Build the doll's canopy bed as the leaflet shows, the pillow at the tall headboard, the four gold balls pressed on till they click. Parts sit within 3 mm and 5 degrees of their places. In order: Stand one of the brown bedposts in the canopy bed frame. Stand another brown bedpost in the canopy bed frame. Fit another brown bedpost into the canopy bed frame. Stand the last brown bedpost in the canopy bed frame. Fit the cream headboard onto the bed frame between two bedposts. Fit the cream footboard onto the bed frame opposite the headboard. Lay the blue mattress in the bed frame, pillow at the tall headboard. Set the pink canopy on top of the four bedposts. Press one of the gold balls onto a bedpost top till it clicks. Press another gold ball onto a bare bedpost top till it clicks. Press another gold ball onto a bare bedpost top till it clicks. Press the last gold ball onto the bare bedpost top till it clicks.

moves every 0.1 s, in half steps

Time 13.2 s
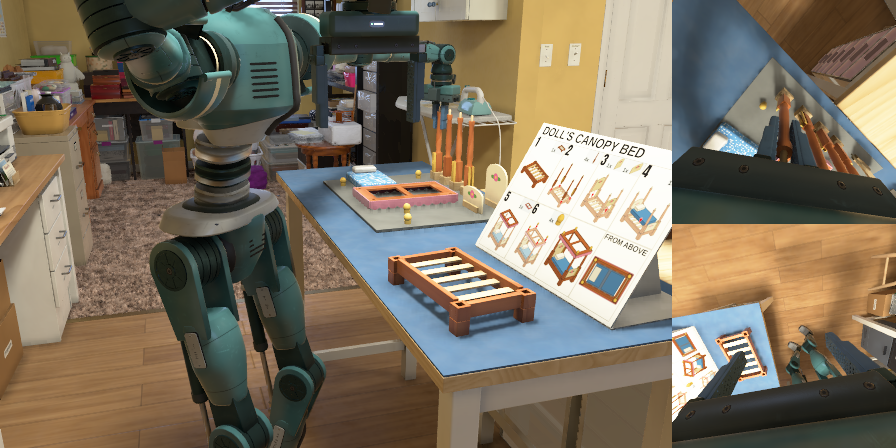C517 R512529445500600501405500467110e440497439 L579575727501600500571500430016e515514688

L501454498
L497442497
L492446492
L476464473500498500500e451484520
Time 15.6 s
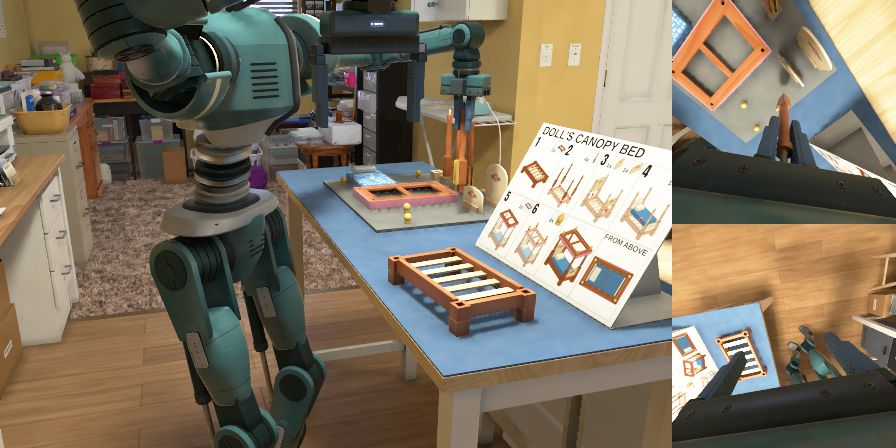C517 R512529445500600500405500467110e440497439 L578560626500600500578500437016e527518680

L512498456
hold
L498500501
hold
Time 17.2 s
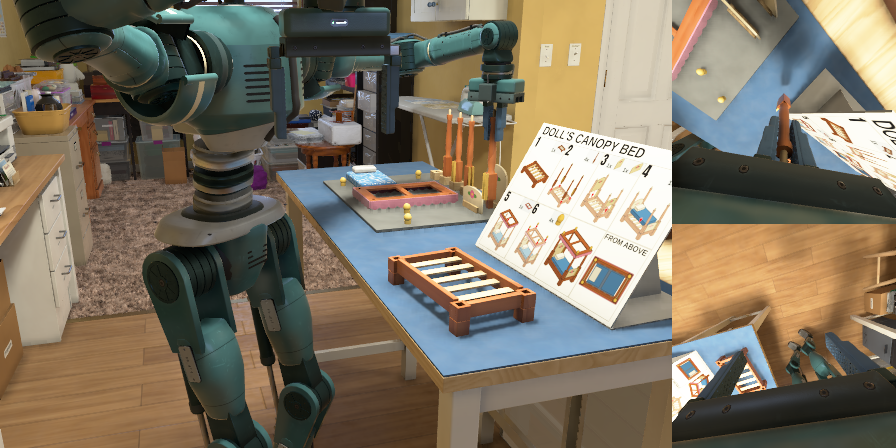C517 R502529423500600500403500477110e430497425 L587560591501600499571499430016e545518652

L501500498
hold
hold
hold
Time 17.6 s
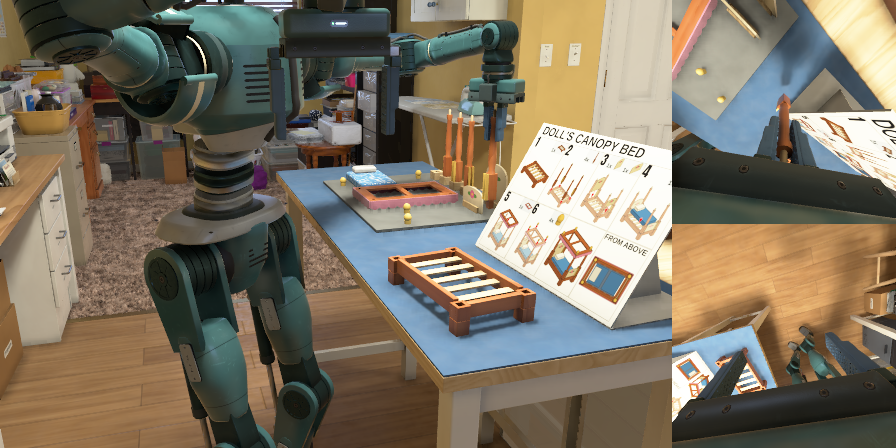C517 R502529423500600501403500477110e430497424 L587560590501600500571499430016e545518652

L495498495
L468488471
L438478444500498500500
L422474428500496500500
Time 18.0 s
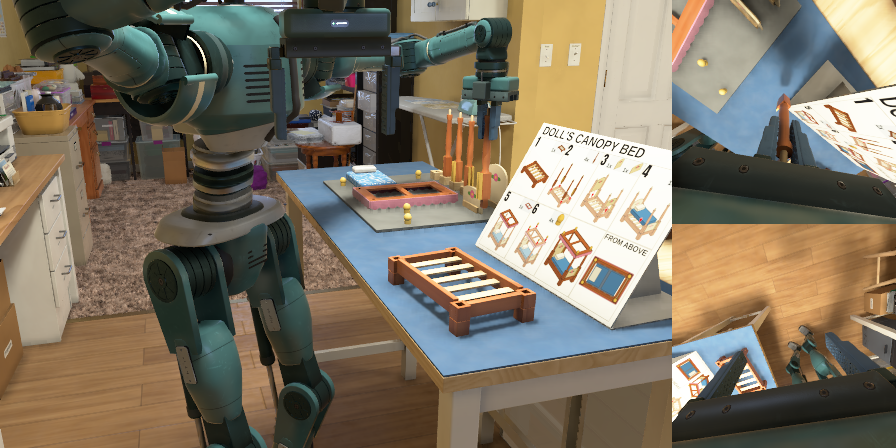C517 R502529423500600500403500477110e430497424 L582558586501600500571499430016e546519650

L423474424
L439478416499498502500
L459486406499496502500
L482496396e554502405
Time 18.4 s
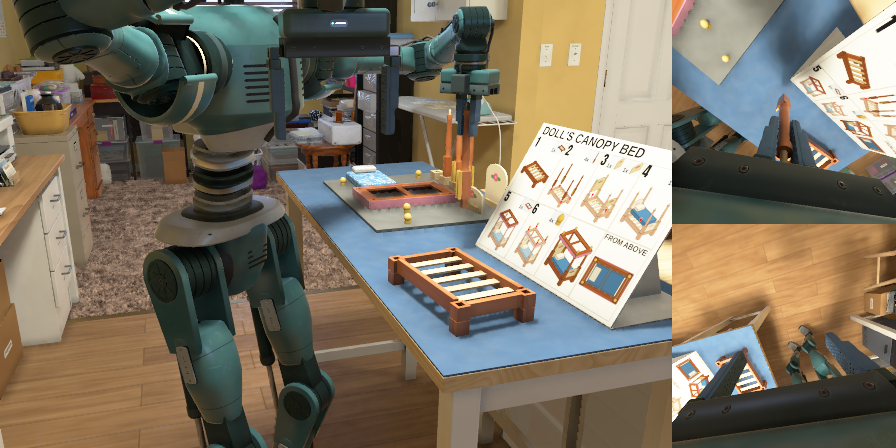C517 R502529423500600500403500477110e430497424 L567553567501600500573500432016e555520638

L502504391500498500500e549488401
L512506391500498500500e541484405
L516506393498496499500e532478403
L518504393e525484399
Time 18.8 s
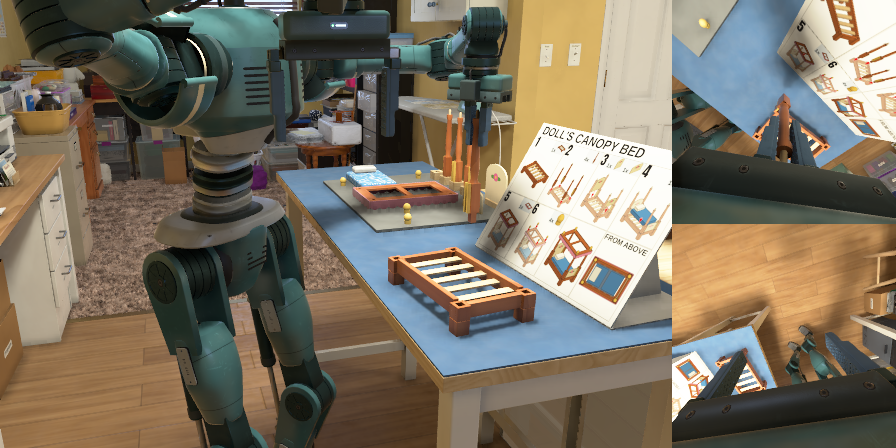C517 R502530423500600501403500477110e430497424 L568554544500600501575501434016e564518616

Re500496500 L516506391499498498500e516486399
L516510393
L518506391498498499500
L518506393498496499500
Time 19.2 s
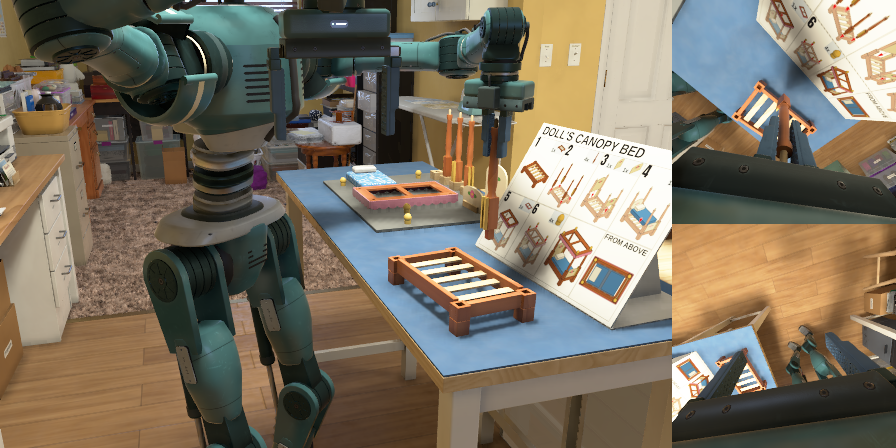C517 R502529423500600501403500477110e430497424 L571555521500600501576500435016e566516594

L516508393
L516508393499498498500
L516508393498498499500
L518506393498498499500
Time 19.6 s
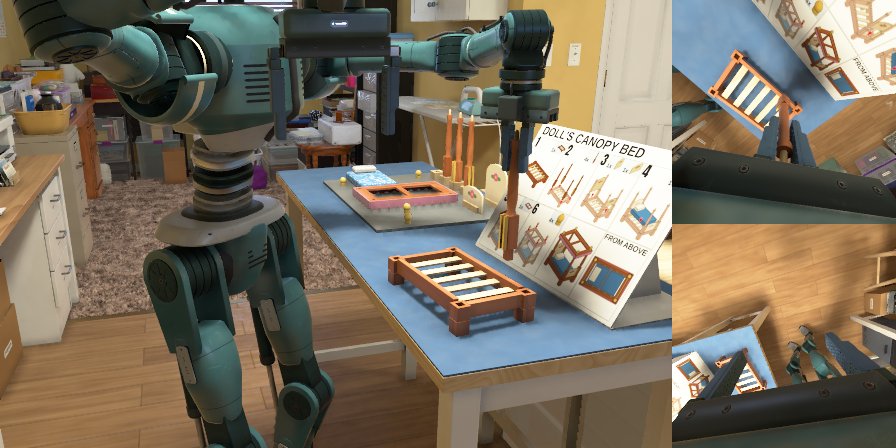C517 R502529423500600500403500477110e430497424 L574557498500600501577501437016e561515571

L518506399501498498500
L513504435499498498500
L505502474
hold
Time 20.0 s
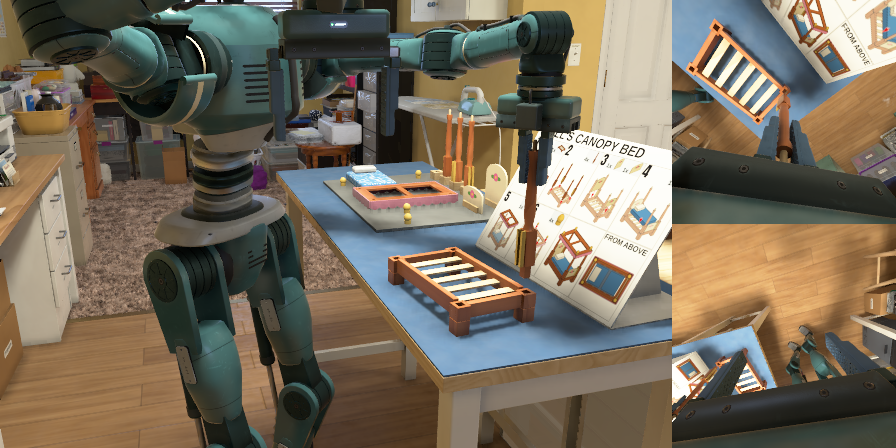C517 R502530423500600501403500477110e430497424 L576558483500600500578500438016e553513554

L503500505500500500500
L501502502
L505512505
L508526510
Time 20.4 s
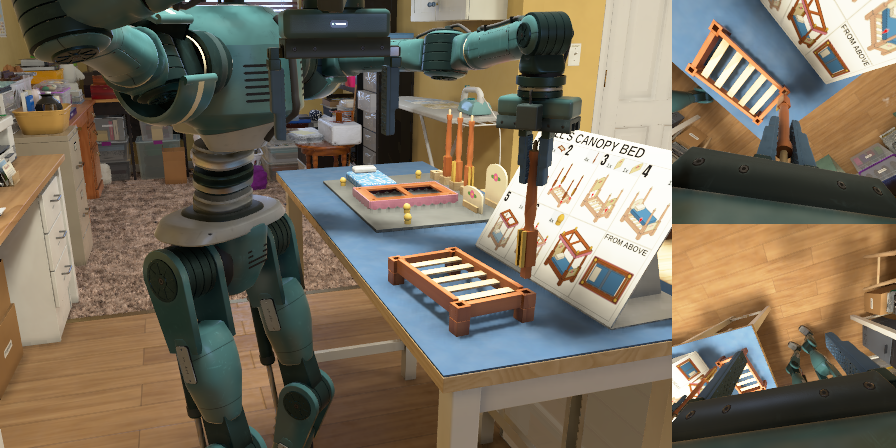C517 R502529423500600501403500477110e430497424 L576559484500600500578500438016e553513555

L508528510
L503524503
L501520498
L498518499e501502502
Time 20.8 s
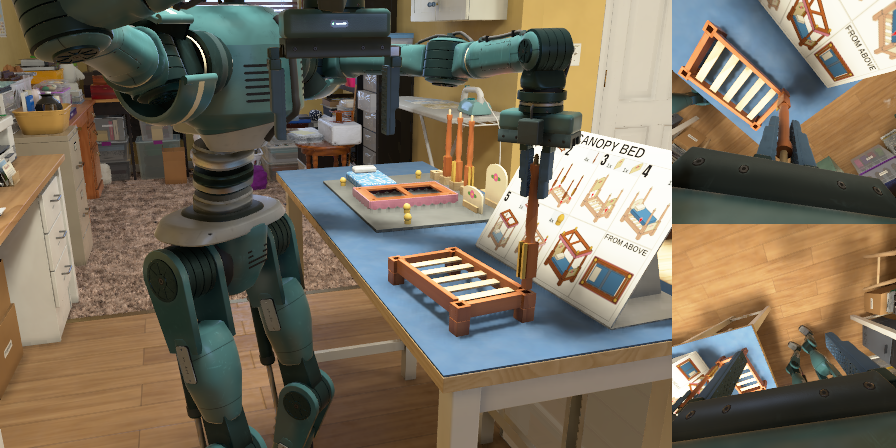C517 R502529423500600501403500477110e430497424 L577564485500600500578500438016e554517556

L500512500
hold
hold
hold
hold
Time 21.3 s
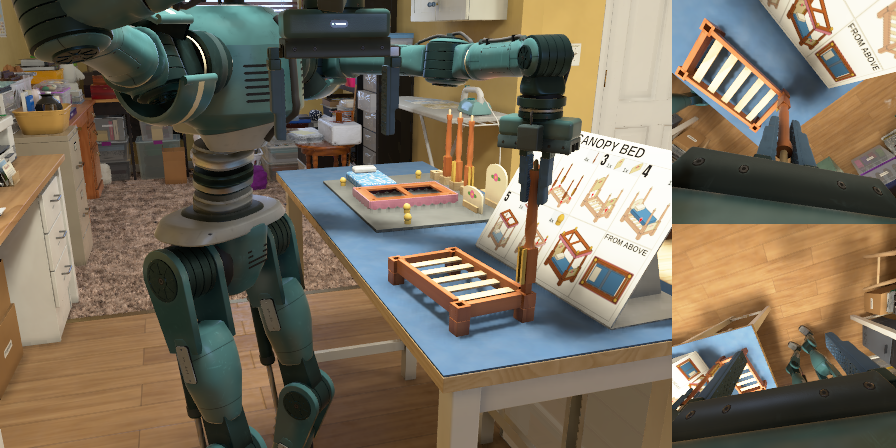C517 R502529423500600501403500477110e430497424 L577566485500600500578500438016e554516556

hold
L498498501
hold
hold
hold
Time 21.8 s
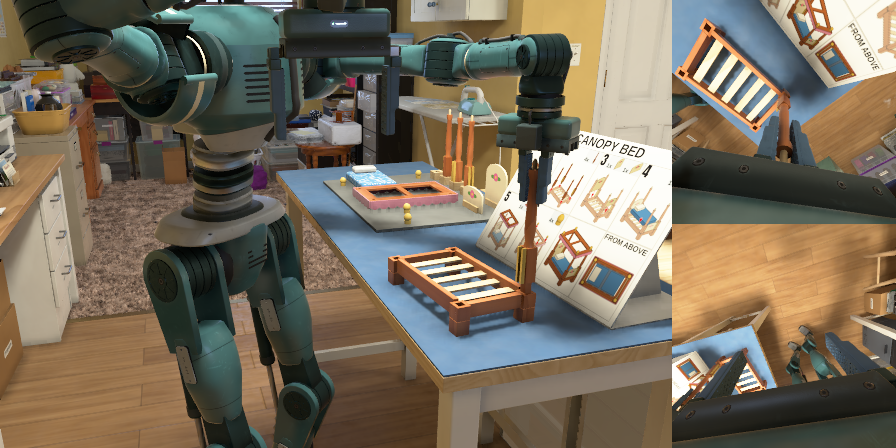C517 R502529423500600501403500477110e430497424 L577566485501600500578500438016e554516557

L499510502
L499520502
L500524500
L500522500
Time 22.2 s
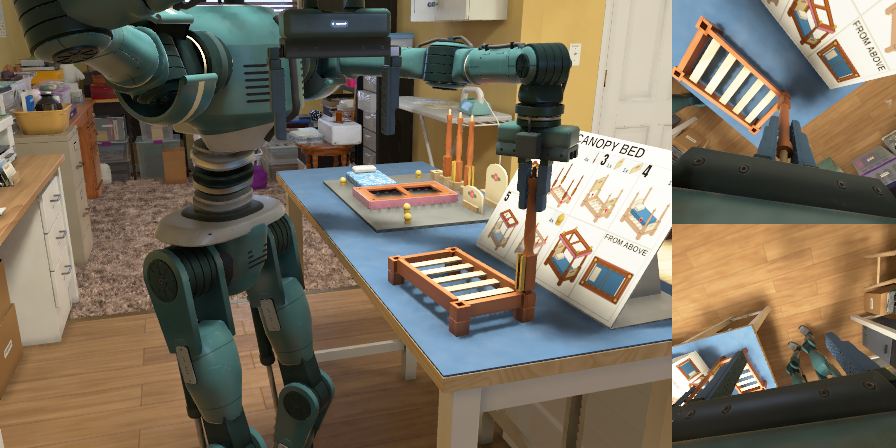C517 R502529423500600501403500477110e430497424 L577569485500600500578500438016e554518557

L498514499
hold
hold
L500504500500500500518
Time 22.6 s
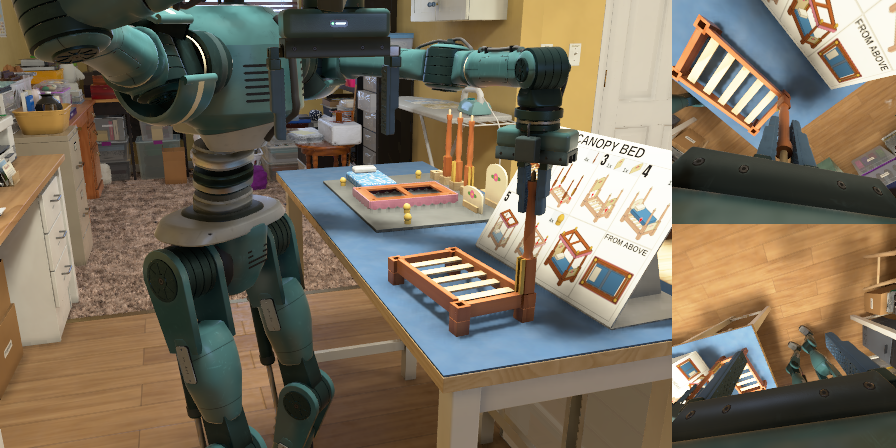C517 R502529423500600501403500477110e430497424 L577570485501600500578499438016e554519557

L500502500
hold
hold
hold
hold
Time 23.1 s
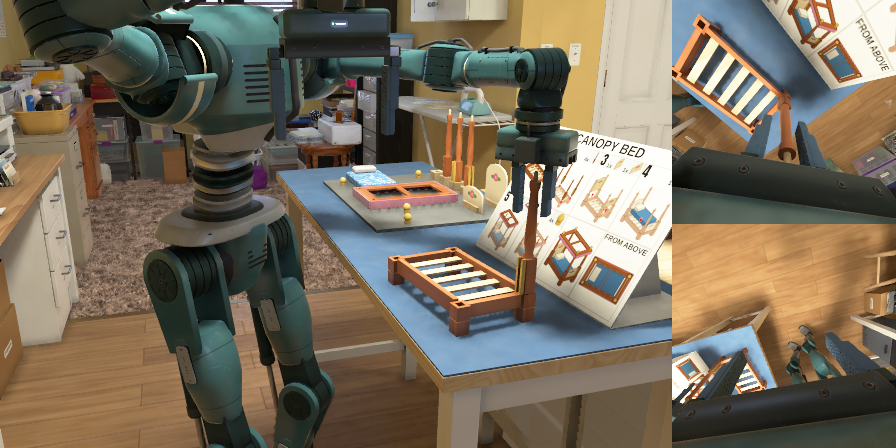C517 R502529423500600501403500477110e430497424 L577571485501600500578499438034e554519557

L500480500
L500444500
L499416502
L500410508
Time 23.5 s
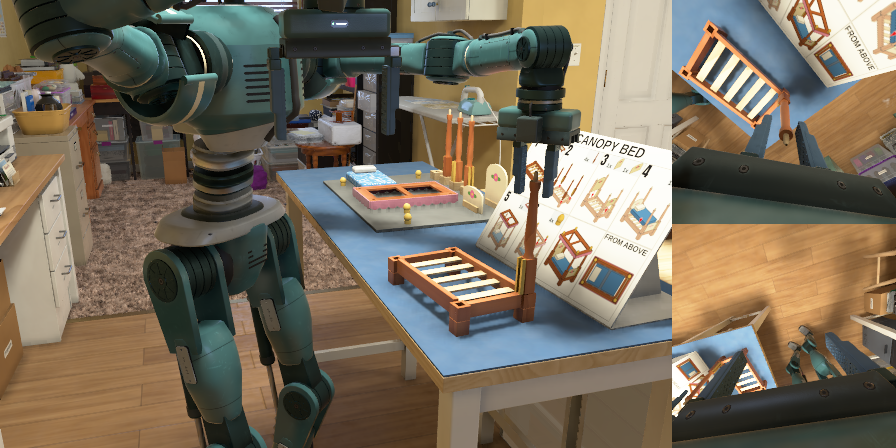C517 R502529423500600501403500477110e430497424 L577563485501600500578499438034e554514557

L502426532501508502508
L506456572501520502500e537482572
L508478603500526500500e550496610
L509488614500528500500e543502619
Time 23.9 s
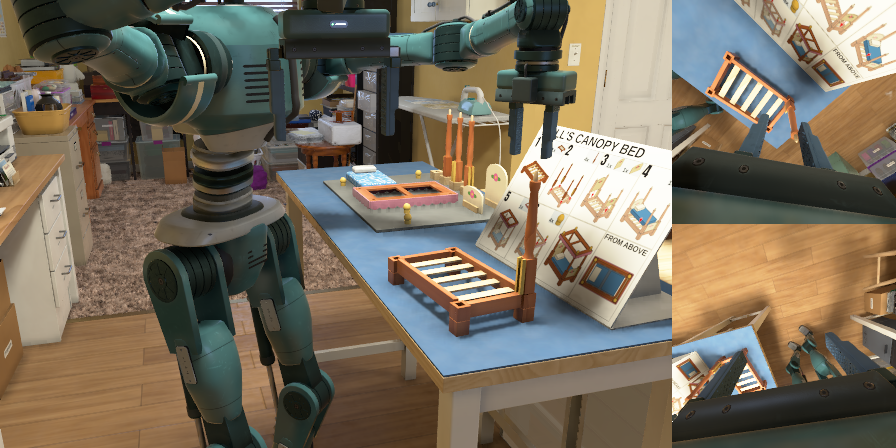C517 R502530423500600501403500477110e430497424 L578549499501600500570499429042e561510571

L508488612501528502500
L506488611501528502500e519492608
L508490612502528501500e510486610
L509488614502528501500e502492608
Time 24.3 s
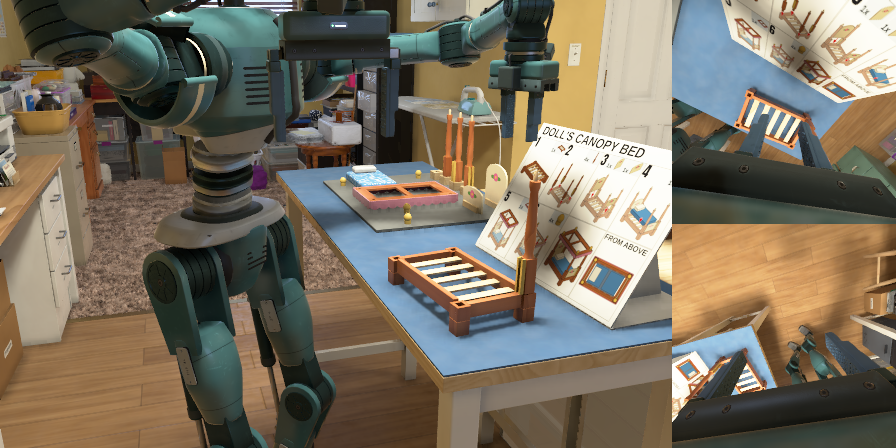C517 R502530423500600501403500477110e430497424 L580547520501600500556499417042e566509595

L508486612501528502500e495498604
L506488611501530502500e489502598
L508488612501530502500
L508488612501528502500
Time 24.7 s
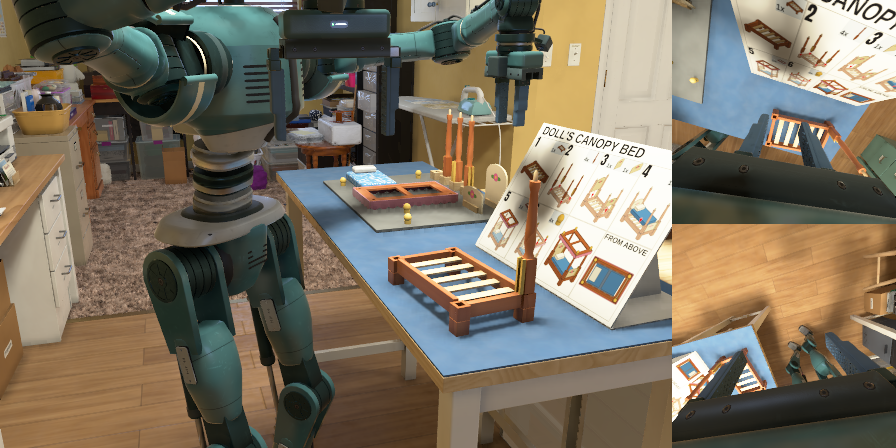C517 R502530423500600501403500477110e430497424 L582544546501600500535500406042e564509616

L510490612502528501500
L508496612500528500500
L508504612500528500500
L508508612502528501500
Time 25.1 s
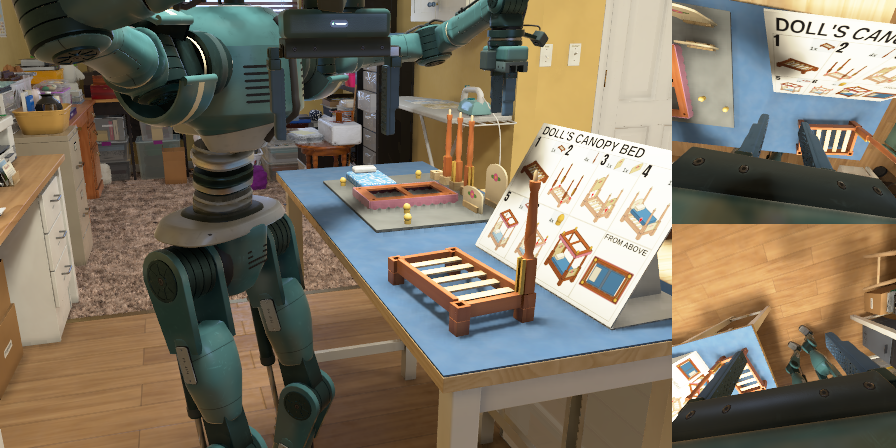C517 R502529423500600501403500477110e430497424 L584543570501600499515499401042e556511637

L508510610501528502500
L508510610501528502500
L508512612502528501500
L507512614502528501500
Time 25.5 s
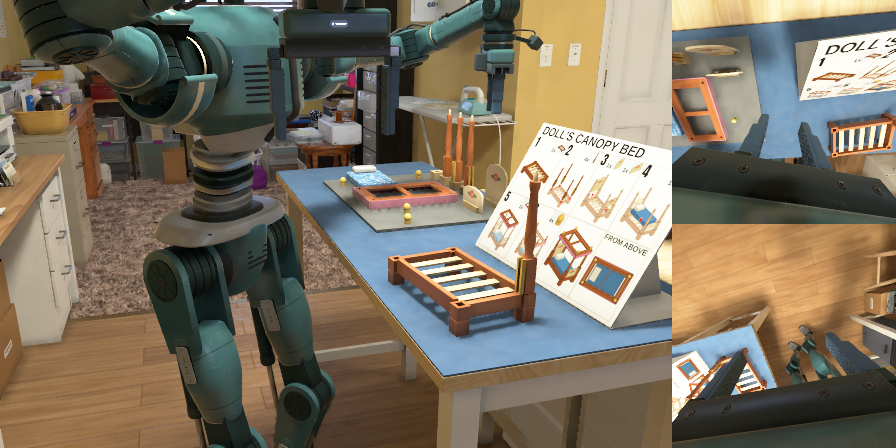C517 R502529423500600501403500477110e430497424 L586545594500600500494500400042e544513652

L508512610500528500500
L508512612500528500500
L508510612502528501500
L508510610502528501500
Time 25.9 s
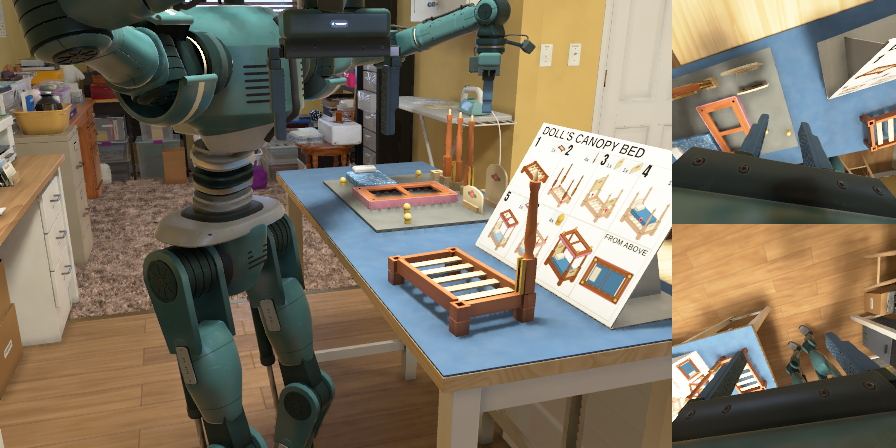C517 R502529423500600501403500477110e430497424 L588547618500600500474500404042e532513663

L510512612502528501500
L510512612502528501500
L508510612500530500500
L506510611500530500500
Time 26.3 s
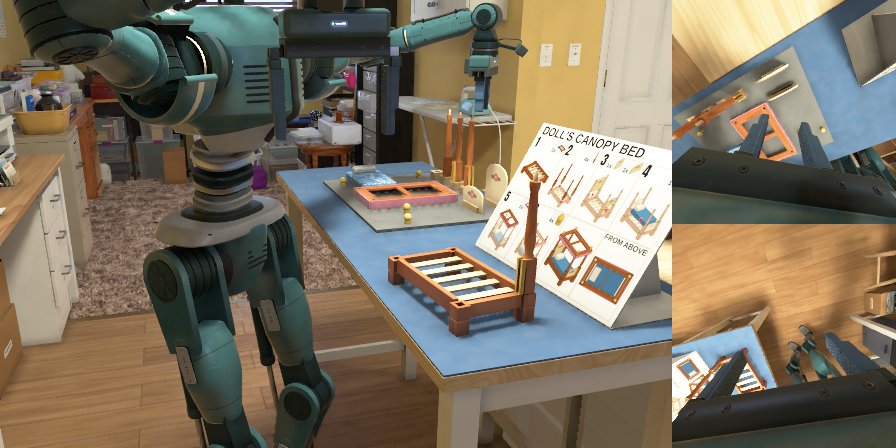C517 R502529423500600501403500477110e430497424 L590550641500600500454499411042e522513668

L508512612502528501500
L508512612502528501500e486504507
L508512610500528500500e493506504
L508510610501528498500e502502501
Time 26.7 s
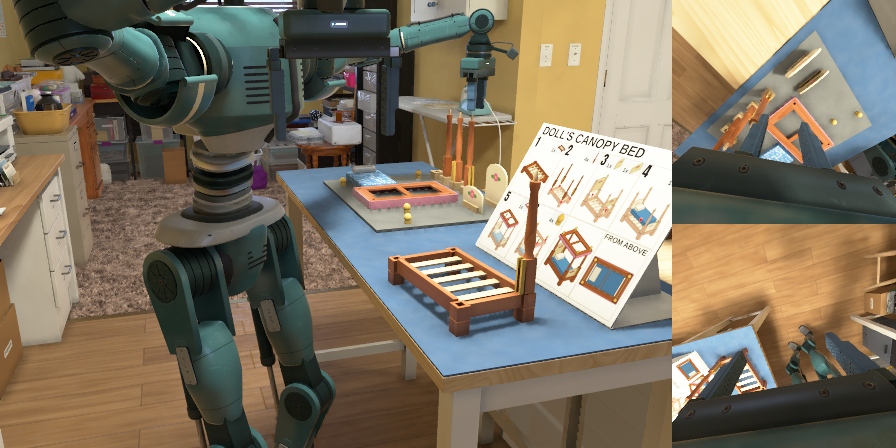C517 R502529423500600501403500477110e430497424 L592552665499600499437499422042e519513670

L506508586502522499500e504500499
L503504542502512501500
hold
hold
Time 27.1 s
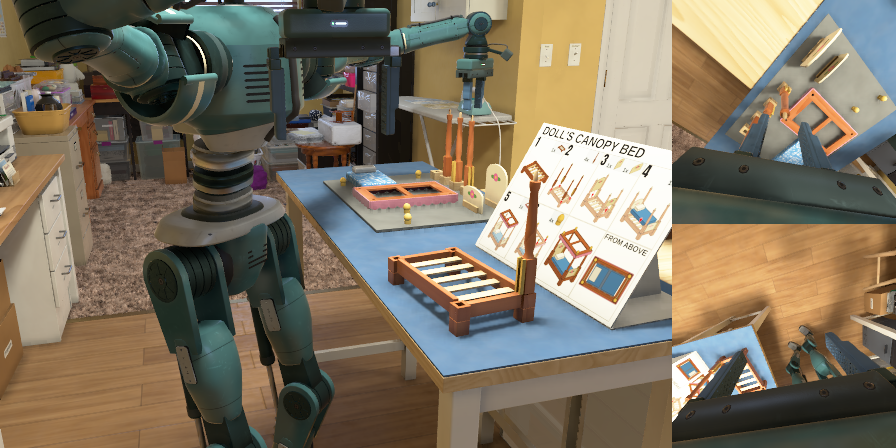C517 R502529423500600501403500477110e430497424 L593553676500600500429499429042e520513669

hold
L500500500
L500504500
L501522498501500498500
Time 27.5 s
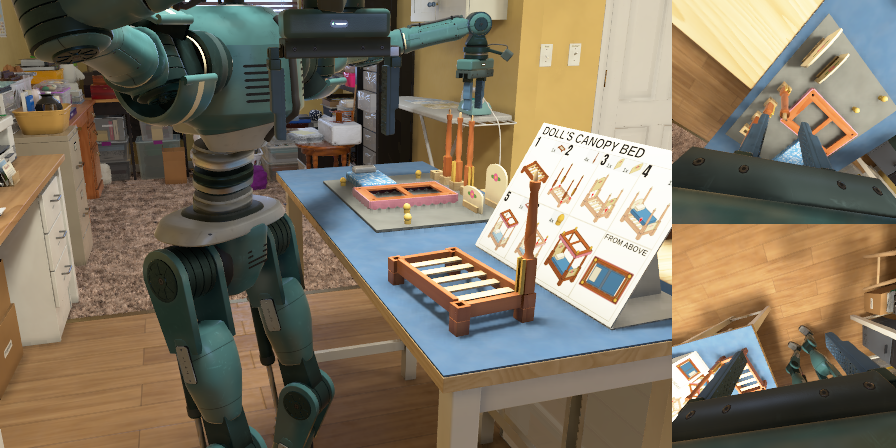C517 R502529423500600501403500477110e430497424 L593554676500600500429500429042e520513669

L501542496
L501550498
L500548500
L500548500
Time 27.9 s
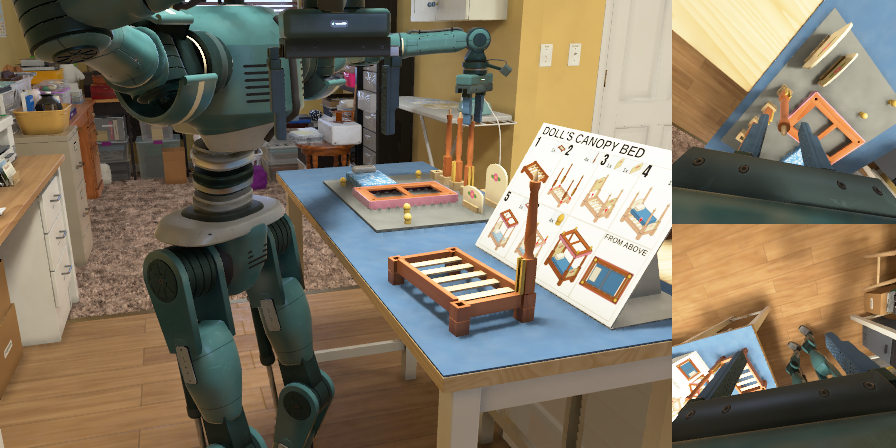C517 R502529423500600501403500477110e430497424 L593564676500600500429500429042e518513670

L502548501
L502548501
L500544500
L500526500
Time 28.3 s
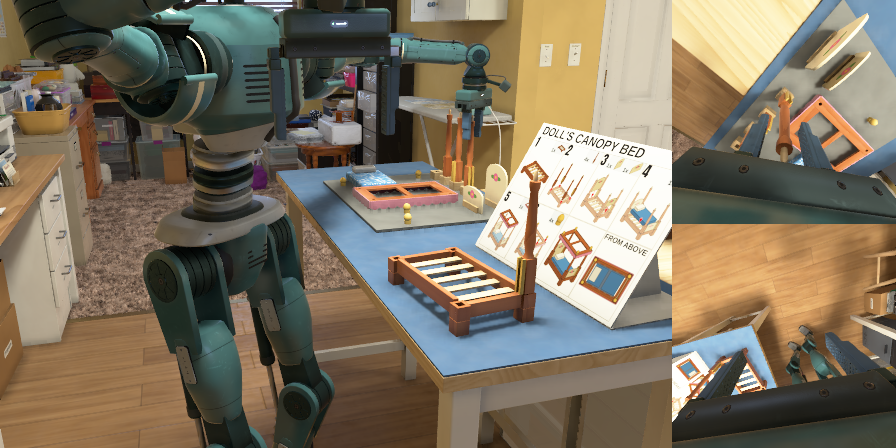C517 R502529423500600501403500477110e430497424 L593574676500600500429500429042e518513670

hold
L500500500
L500500500498500499460
L500500500498500499460
L500500500500500500460
